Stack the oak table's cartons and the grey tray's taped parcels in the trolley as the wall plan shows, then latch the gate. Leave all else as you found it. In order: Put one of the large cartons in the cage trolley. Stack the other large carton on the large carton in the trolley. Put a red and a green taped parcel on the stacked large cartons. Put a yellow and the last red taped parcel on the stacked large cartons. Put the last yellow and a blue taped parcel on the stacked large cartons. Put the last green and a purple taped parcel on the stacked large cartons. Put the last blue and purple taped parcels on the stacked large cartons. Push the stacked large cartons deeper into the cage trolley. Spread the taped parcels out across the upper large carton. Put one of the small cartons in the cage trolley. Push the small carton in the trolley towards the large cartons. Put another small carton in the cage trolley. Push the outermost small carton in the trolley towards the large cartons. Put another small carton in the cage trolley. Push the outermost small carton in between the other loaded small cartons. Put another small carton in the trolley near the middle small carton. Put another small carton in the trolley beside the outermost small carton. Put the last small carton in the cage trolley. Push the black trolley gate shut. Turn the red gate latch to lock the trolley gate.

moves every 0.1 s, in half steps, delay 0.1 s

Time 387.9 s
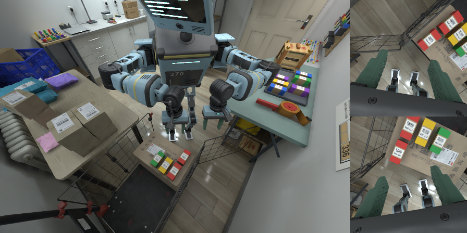C551 R500630331501599489400500494064e431577372 L547630335500599483400499495061e611585384

R505494504 L504498507
R504496498500498500500 L500496500501498502500
hold
L500502500500500500500
R498500501
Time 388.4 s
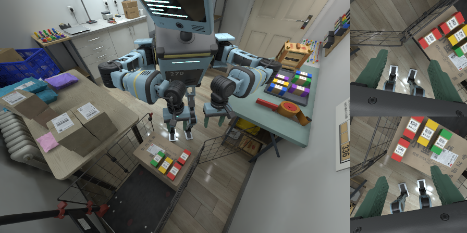C551 R501629332501599489400500491064e431577372 L547629336501599486400499492061e611585384

hold
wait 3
B500501501
B499503504
B499507508
L502500499 B498510513
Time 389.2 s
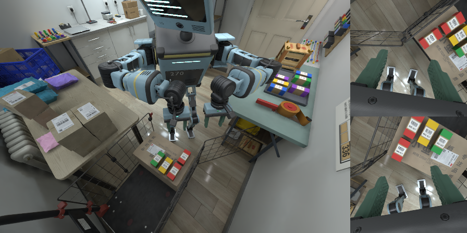C551 R502629332501599489400500491064e432577371 L548629336501599486400500491061e612585385

B497514517
B497517521
B496520524
B495523528
B495526532
